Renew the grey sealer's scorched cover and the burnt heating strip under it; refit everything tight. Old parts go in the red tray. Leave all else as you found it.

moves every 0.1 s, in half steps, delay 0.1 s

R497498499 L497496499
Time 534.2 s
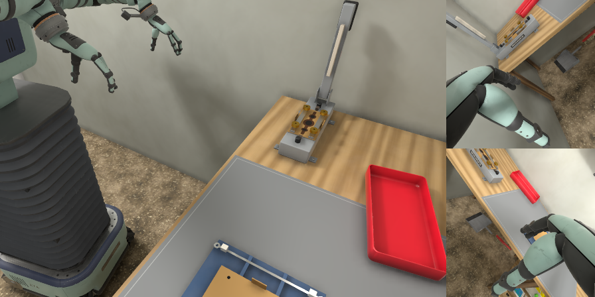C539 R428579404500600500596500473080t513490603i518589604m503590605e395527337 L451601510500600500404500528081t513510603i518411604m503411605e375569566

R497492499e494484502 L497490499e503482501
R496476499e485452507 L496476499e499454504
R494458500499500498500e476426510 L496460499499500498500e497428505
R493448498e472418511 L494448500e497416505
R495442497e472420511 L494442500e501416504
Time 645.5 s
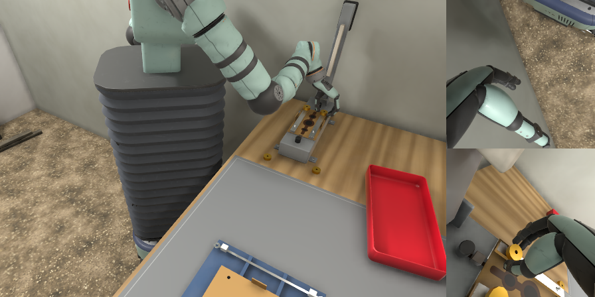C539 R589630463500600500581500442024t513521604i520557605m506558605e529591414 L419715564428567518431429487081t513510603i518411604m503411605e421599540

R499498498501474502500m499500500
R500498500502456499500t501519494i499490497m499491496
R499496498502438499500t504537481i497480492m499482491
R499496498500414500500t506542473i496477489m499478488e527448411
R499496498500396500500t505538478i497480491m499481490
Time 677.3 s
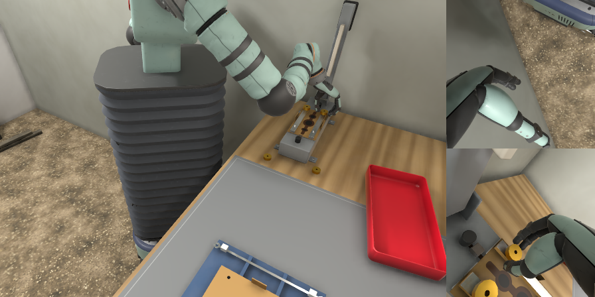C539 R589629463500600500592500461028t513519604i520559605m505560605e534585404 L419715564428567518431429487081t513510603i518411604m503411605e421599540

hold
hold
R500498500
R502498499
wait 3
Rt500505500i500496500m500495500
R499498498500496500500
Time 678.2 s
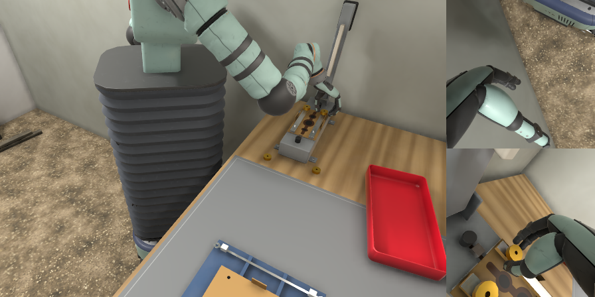C539 R589630463500600500592500461028t513519604i520559605m505559605e534585405 L419715564428567518431429487081t513510603i518411604m503411605e421599540

R499498498500492500500t500505500i500496500m500495500
R499496498500490500500t500505499i500499500m500498499
R500496500500484500500t502524491i499490497m500490495
R500498500500474500500t505540478i498481492m499482490e512482473
R499498498500458500500t506542474i497479490m499480489
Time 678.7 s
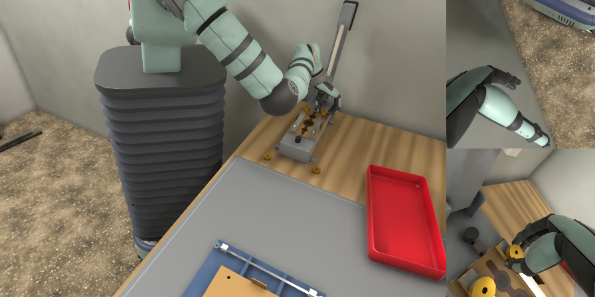C539 R589630463500600500596500472017t513524604i520555605m505554604e534583402 L419715564428567518431429487081t513510603i518411604m503411605e421599540

R501496497500442500500t506541476i497480491m499480490
R501496497500422500500t505538479i497481492m500481491
R502496499502404499500t503535481i497482493m500483492e518436435
R501496502503396501500t502531485i495487496m497485494
R498496501501396502500t503525489i496490497m496488495
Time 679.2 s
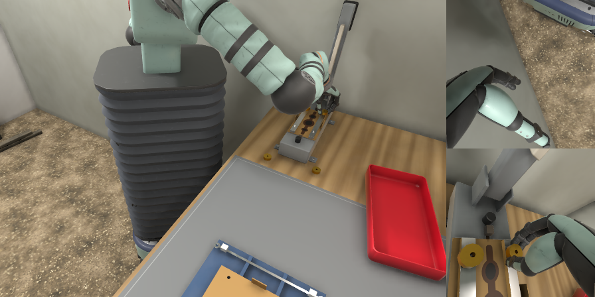C539 R589630463500600500587500549015t513525604i520554604m504553604e540568385 L419715564428567518431429487081t513510603i518411604m503411605e420599540

R500498500501404502500t501517494i499493498m501493497
R500498500503414501500t500511497i499495499m502495498e538426506
R501496497502420499500t499508498i499497499m501497499
R502496499500420500500t500510498i499496499m501495499e509504522
R500496500500416500500t499514496i499492498m500493498
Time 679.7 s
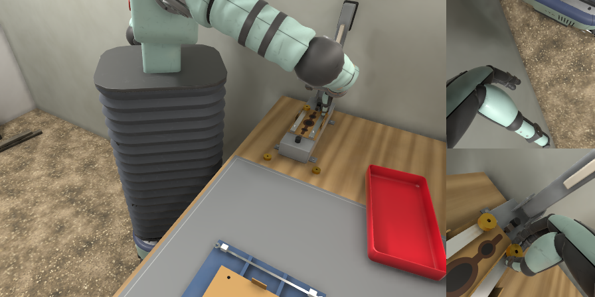C539 R590630462500600499531501595018t514524604i520556605m505554605e547554385 L419715564428567518431429487081t513510603i518411604m503411605e421599540

R498496501503408501500t500521493i498489497m500491497
R498498501501400502500m500490495
R498498501500396500500t499519493i498490497m500491496
R498496501500396500500t499516494
R496496501500410500500i499491497m500492497
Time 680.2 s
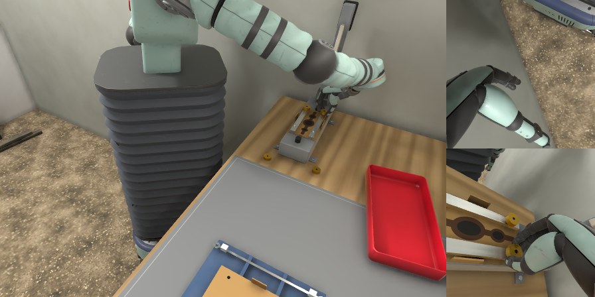C539 R590630463500600501444499583016t514525604i520555605m505554605e550561402 L419715564428567518431429487081t513510603i518411604m503411605e420599540

R496496501499430498500t499515495
R497496499497458499500t499517494
Rt499519493i498490497m500491496
R497496499498496501500
hold
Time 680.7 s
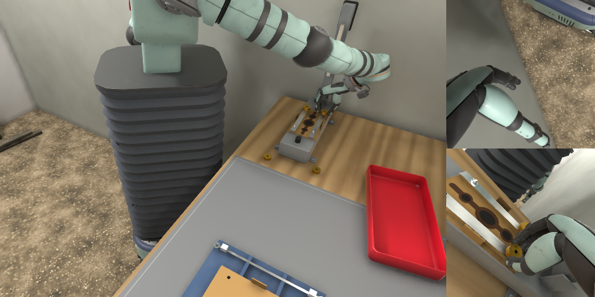C539 R590630463500600500415499552017t513525604i520555605m505554605e552561421 L419715564428567518431429487081t513510603i518411604m503411605e420599540

hold
R497496499499508498500t500516495i499492498m499493497
R497496499499518498500t500506498i500497499m500497499
R497496499500538500500t500499500i500501500m501500500e499498448
R497498499500560500500t500499500m501501500
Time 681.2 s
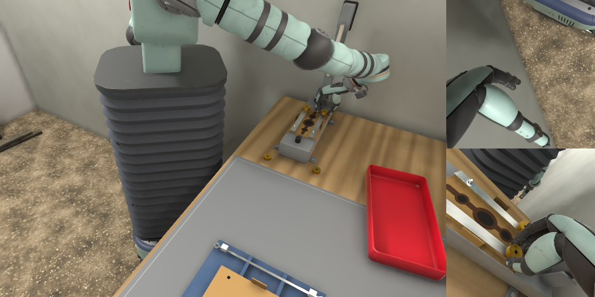C539 R590630463500600500420500560018t513524604i521555605m505554605e552561418 L419715564428567518431429487081t513510603i518411604m503411605e420599540

R497498499500586500500t500499500i499502500m500502500
R499498498500604500500t501499500i500502500m499502500
R499496496502610499500t501498500i500503500m500503500e477486398
R497498497502610499500
R497498499502598499500t500498500
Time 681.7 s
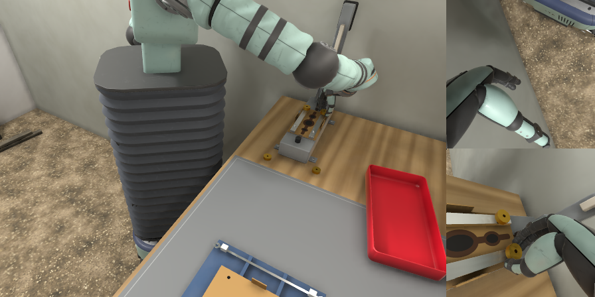C539 R590630462500600498496502600024t513521604i520559605m506558605e548560393 L419715564428567518431429487081t513510603i518411604m503411605e420599540

R498496501502584499500m500501500
R495496504503576501500e484512478
R493498504503586501500e458574480
R500498500499602498500e453592497
R505494496499610496500
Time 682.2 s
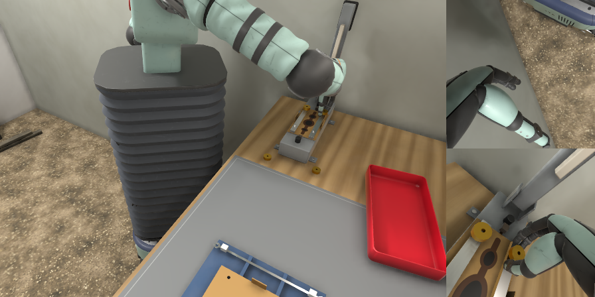C539 R589630463498600500571502570027t513520604i520559605m506559605e543560384 L419715564428567518431429487081t513510603i518411604m503411605e420599540

R503496497499614498500
R502498499499614498500
R500498500497612499500
R500498500496596499500
R497498499496576499500e484538579
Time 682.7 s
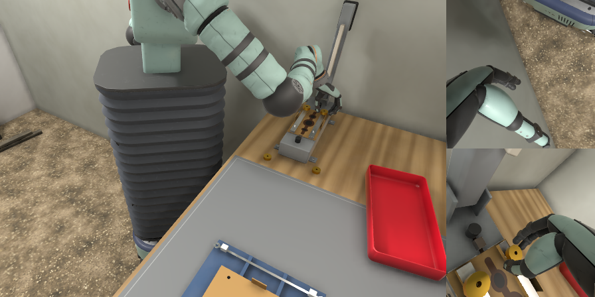C539 R590629463499600502597501475027t513520604i520559605m506559605e536581397 L419715564428567518431429487081t513510603i518411604m503411605e420599540

R496498499496544499500
R497500499498516501500
hold
hold
R499496498498498501500t500502500i500498500m500497500
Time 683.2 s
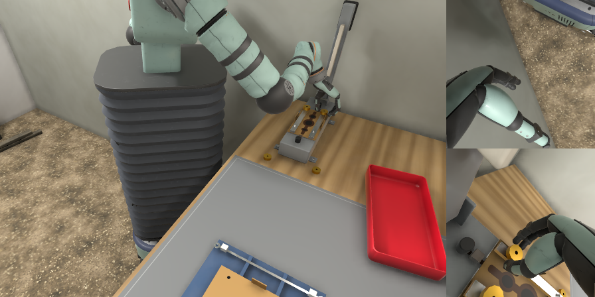C539 R589630463500600501586501449027t513520604i520559605m506559605e533586408 L419715564428567518431429487081t513510603i518411604m503411605e421599540

R499496498498496501500t500505500i500495500m500495500
R498498501500494500500m500495500
R498498501500490500500t499500500i499500500m500499500
R499498498500482500500t501513496i499495498m499494497
R499498498500474500500t503529487i498487495m499486493
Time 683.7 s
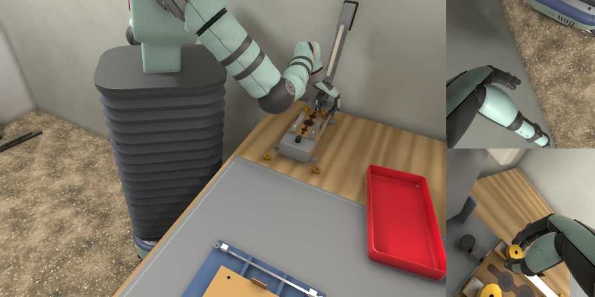C539 R589630463500600500590500457020t513523604i519556605m506555605e534585406 L419715564428567518431429487081t513510603i518411604m503411605e421599540

R499496498500458500500t505541476i498479491m499479489
R499496498502438499500t505541475i497479491m499479489
R501496497502416499500t505541474i496478490m501479489e521446423
R503496497500400500500t504538477i496479491m504483491
R501496497501392502500t501534481i498480492m503484492
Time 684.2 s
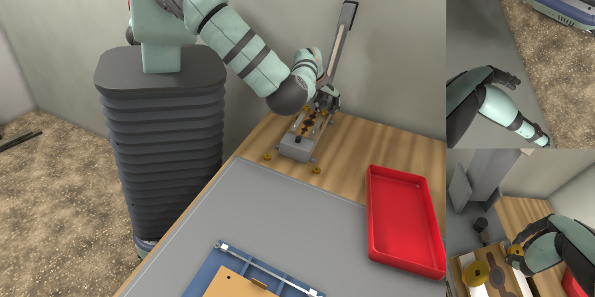C539 R589630463500600500599500510013t516527603i521554604m501551603e537578394 L419715564428567518431429487081t513510603i518411604m503411605e420599540

R502496499501390502500t499530486i496484495m503487494
R502496499502402499500t497523490i498487496m504490496e530424475
R500496500503414501500t496519493i499489497m504492497
R500496500501418502500t495513496i498492498m502494498
R502496499500422500500t498508498i499495499m501495499
